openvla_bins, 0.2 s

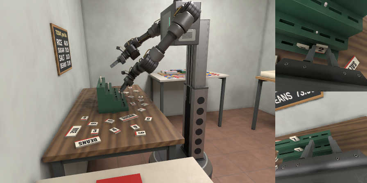R -212 -211 1387, -79 62 1, -18 -24 95, 48. L -135 -12 1403, -60 78 17, -22 -36 91, 35. Base. Camera 419, -4 -97 -25

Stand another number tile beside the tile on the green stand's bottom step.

128 128 128 128 128 128 110 127 131 128 128 128 128 57 128 128 128
